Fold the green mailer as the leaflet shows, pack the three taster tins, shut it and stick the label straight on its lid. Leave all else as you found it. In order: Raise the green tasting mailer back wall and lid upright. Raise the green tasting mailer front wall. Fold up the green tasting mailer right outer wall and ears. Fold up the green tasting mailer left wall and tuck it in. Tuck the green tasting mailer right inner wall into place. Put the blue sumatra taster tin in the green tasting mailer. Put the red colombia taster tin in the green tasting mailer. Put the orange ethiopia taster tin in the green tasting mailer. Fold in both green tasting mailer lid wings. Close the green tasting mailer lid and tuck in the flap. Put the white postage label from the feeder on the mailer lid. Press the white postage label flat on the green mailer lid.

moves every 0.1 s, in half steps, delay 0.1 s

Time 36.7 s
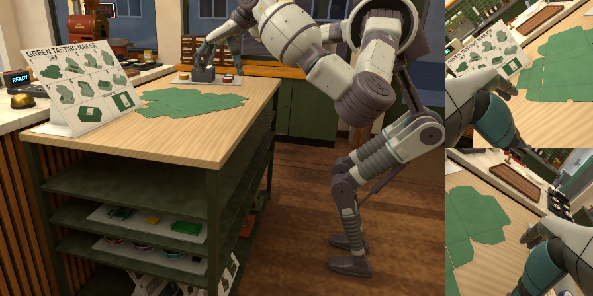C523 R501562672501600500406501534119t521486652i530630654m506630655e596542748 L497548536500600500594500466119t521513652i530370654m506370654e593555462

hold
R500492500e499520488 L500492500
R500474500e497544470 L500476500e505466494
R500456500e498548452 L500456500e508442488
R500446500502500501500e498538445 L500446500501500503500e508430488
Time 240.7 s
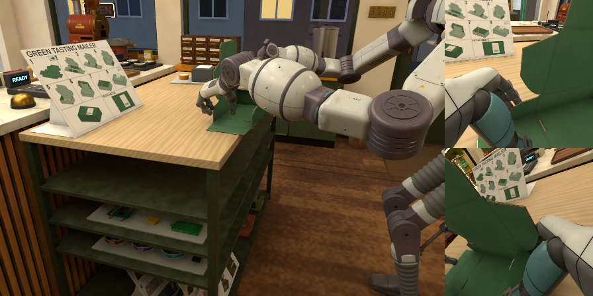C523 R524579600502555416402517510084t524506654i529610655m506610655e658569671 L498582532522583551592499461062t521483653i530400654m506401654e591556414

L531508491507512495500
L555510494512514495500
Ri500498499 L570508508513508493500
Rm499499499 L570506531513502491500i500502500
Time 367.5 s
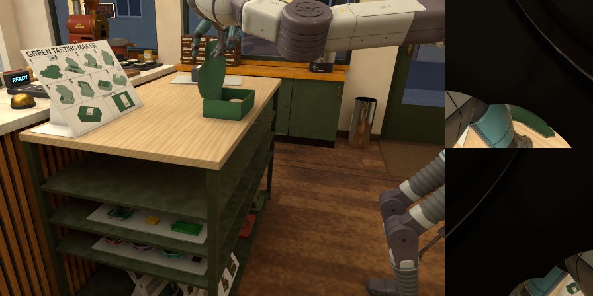C523 R503536611473596508529517406065t521515653i530600655m506601655e606514654 L484535551473596509422484440064t521485653i530400654m505400654e548512459

R491590500496504491500 L493588510497496492500e500532513
R488578501496508491500t500502500m500498500 L492578507498492490500t500496500i500502500
R494546499493518492500m500499500 L496546504501484489500t500498500i500501500
R500514496492524494500t500506499i500496499m500498499 L504516502503476490500t500494500i500503500m500501500
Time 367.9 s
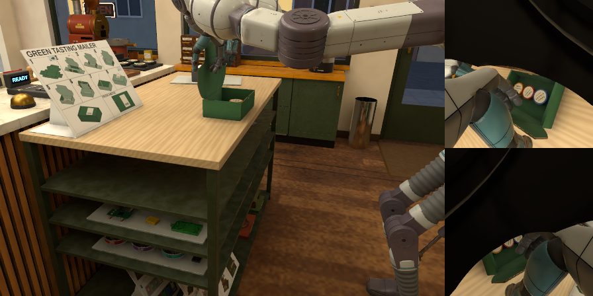C523 R502551610478597507528513405063t521516653i530600655m506600655e606521652 L483550552478597506423487438062t521483653i530401654m505401654e548517461

R509498496492528498500t500501500i500498500m500498500 L509498500505472494500t500499500i500501500
R513498493493528501500t500503500i500496500m500495500 L514496498506470496500t500496500i500504500m500504500
R512500495495532502500t500504500i500495500m500495500 L514500498505468498500t500496500i500505500m500505500
R512500495495534502500m500495500e537516534 L513502497507468499500
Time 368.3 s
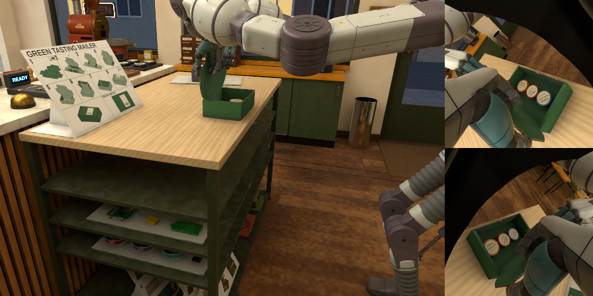C523 R503553609482598506510507401058t521519653i529597655m506597655e609525655 L484552552482598505435492425058t521480653i530403654m506402654e549521457

R512500495492534503500t501504500i500495500m500494500e538514535 L512500499508468497500t501501500i500505500m500505500
R513502493492534503500t501499500i500495500 L514502498508466497500i500504500m500507500
R511500492492532503500i500495500m500494499 L513500500508468497500i500504500m500505500
R508502493494530504500i500495500m500493499 L512500499507470499500i500504500m500506500e513508457
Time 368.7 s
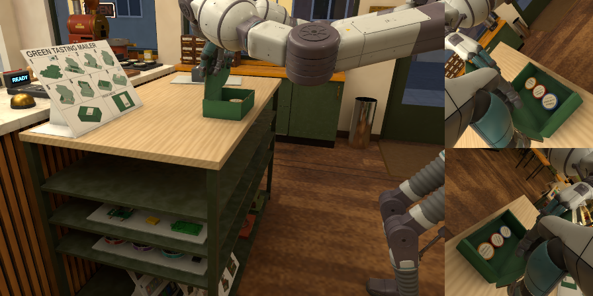C523 R505553608483598506486504401051t519521653i529590655m506594655e616528661 L487552552482598505454497411052t519480653i530409654m506405655e552525448

R507502495494528504500i500495500 L509500500505472498500i500504500m500506499
R507500495495526502500i500495500m499493499 L511500501505474498500i500504500m500507499
R506500492495522502500i500495500m499494500 L510502503505478498500i500504500m499507499
R504500493496516503500i500495500m499493500 L507500504504482500500i500504500m499507500
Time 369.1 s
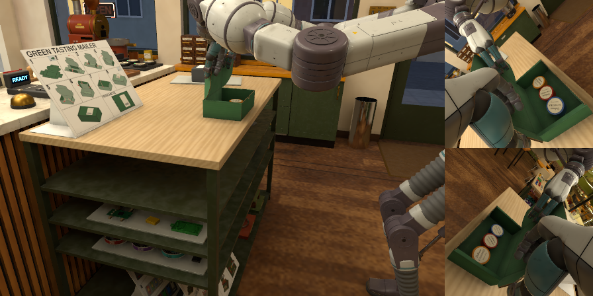C523 R507553606482598506468500405047t519519653i529584655m506588655e622530665 L489552552482598505471500404049t519481653i530414654m507410655e554526441

R504500493497512501500i500495500 L504500504503488499500i500504500m499508500
R502500492497508501500i500495500m500494499 L506502505503492499500i500504500
R500502491497506501500i500495500m500494499 L506502505503492499500i500504500m500506499
R501502489497506501500i500495500m500494500 L505502507i500505500m500506499
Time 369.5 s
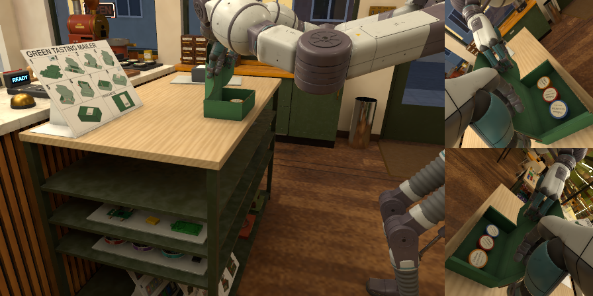C523 R508553605482598506459498409041t519518653i529578655m506582655e624531666 L491552554482598506480502402043t519482653i530419654m506418655e555527439

R499500488500504500500i500495500m500495500 L504500509500496500500i500504500m500506500
R496500489i500495500m500495500 L504502511i500504500
R496500491i500495500m500495500 L502500510i500505500m500505500
Ri500494500m500495500 L503502508m500506500
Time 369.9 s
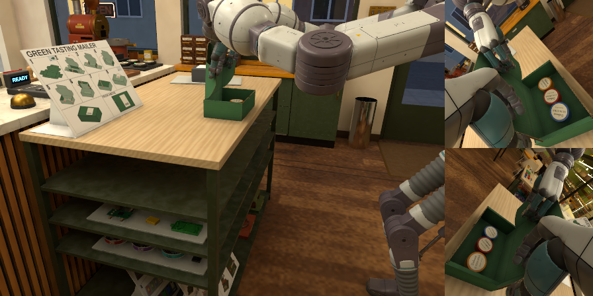C523 R508553603482598506457498410037t520516653i529572655m506575654e623532666 L492552555482598505483502402039t520483653i530424654m506424655e555528439

R498500495i500494500m500495500 Li500505500m500505500
R498500495m500495500 L502502505i500505500m500505500
Rm500495500 Li500505500m500506500
Rt501512499i500496498m500499499 Li500505500m500505500
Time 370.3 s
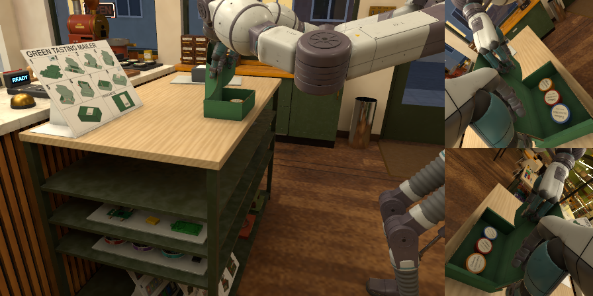C523 R507553602482598506457498410031t520516653i529565655m506569655e623532665 L492552556482598505483502401033t521484653i530430655m506430655e555528439

Rt502523498i500490496m500497498 L500500500t501487499i500503499m500501499
Rt503532494i500484493m501495496 Lt501476497i499509496m500503497
Rt503529494i499486494m501494497 Lt502467494i499514493m500505496
Rt502523494i499489496m500491498 Lt502472494i499513494m500506497
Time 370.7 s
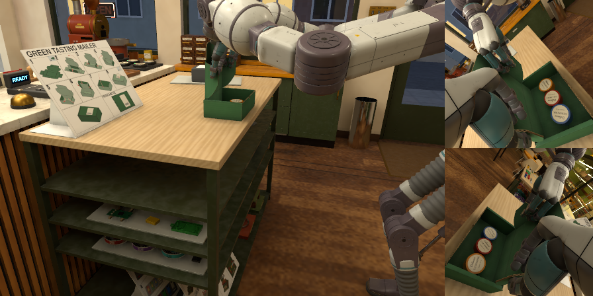C523 R507553602482598506457498410007t522532652i530555651m506564652e623532665 L492552556482598505483502401020t521476653i530436653m506435653e555528439

Ri499489496m500493499 Lt502478494i500512496m501508498
Rt502521494i501487494m500493498 Lt502482495i500511497m501507499
Rt503524493m501493498 Lt502481495i499513496m500507499
Rt502520495i500492496m500495499 Lt502478493i497513495m500507498
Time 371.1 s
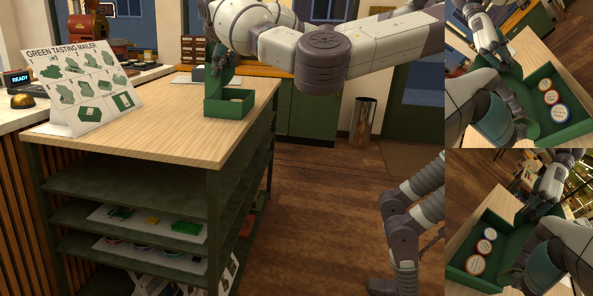C523 R507553602482598506457497410000t521536652i528553651m506559652e623532665 L492552556482598505483502401000t522462651i532445651m507441652e555528439

Rt502517496i500494497m500496499 Lt502475492
Rt502519495i500491496m500495498 Lt503474492
Rt502521493i501489494m501494497
Rt503524492i500487493m501493496
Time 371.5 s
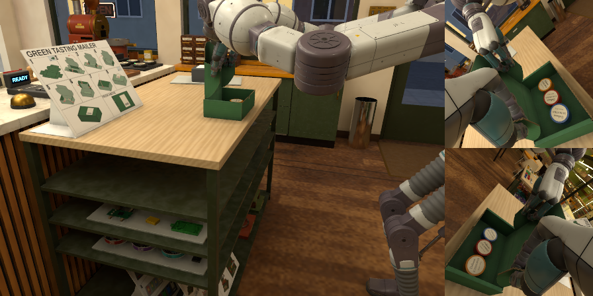C523 R507553601482598506457497410000t521537652i528554652m506559653e623532665 L492552556482598506483502401000t521463652i529446652m506442653e555528440

hold
Rt503525492
Ri499487494
hold
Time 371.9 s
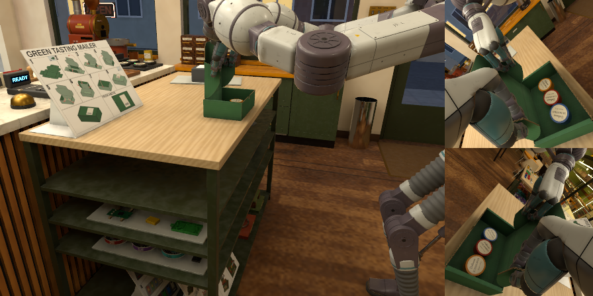C523 R507553602482598506457498410000t521538652i529554651m506559653e623532665 L492552556482598505483502402000t521463653i529446652m506442653e555528440

hold
R500502496 L506500505
R504504488501498503500 L513502509501498503500
R514508485504498513500 L522508505504498513500
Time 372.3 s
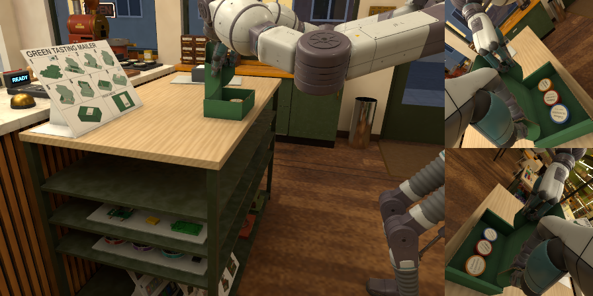C523 R507553601482598506457498410000t522537652i530553652m506559653e623532665 L493552557482598505483502401000t521463653i529446652m506443653e555528440

R525514486507500526500 L530512497510498525500
R534520486510500534500 L539518493512500533500
R536524487511498537500e569528537 L540522491512500538500e538524429
R536526487511498539500 L538526492512502538500e540524430
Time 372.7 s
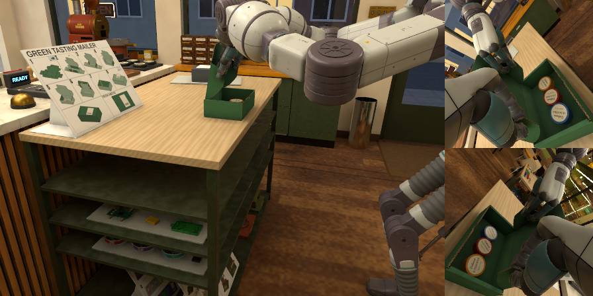C523 R512555599465593511458495409000t522537652i530554652m506557652e630536669 L498555556465593510484505401000t521463653i528446652m506444652e559531431

R533530488511500539500 L536528491512502538500t504473491e541528436
R531534487511500539500 L535534493512502538500e543536441
R528534489510498538500 L532536494514502539500e545538447
R528538489511498539500 L530538495514502539500
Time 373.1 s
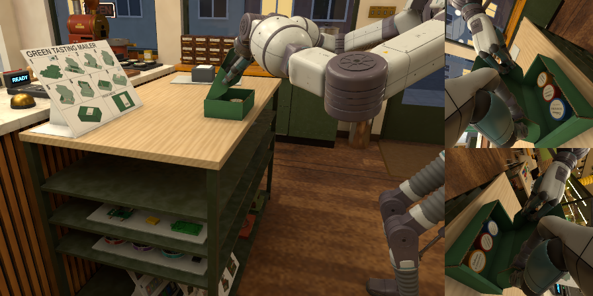C523 R518560597442579519460492409000t522537652i530554652m506557652e644542675 L504559554442580517482508402000t521463653i528446652m506444652e567537418

R525538490511498539500 L528538494513500540500
R523540489511498539500 L525540495513500540500
R520542492511500539500 L522542496514502539500
R517544493513500540500m501496498 L519544498512502538500
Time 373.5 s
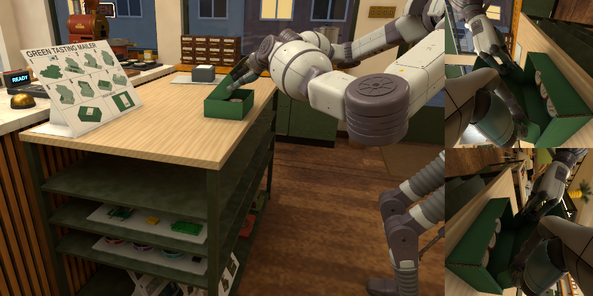C523 R522567596423560523463489408000t522537652i530554652m506557652e657552677 L508566553423560523479511403000t521463653i528446652m506444652e577546410

R515542492512500538500 L515542496511500537500
R510526494508498524500 L510528498507500526500
hold
R498500499503500504500 L501500503
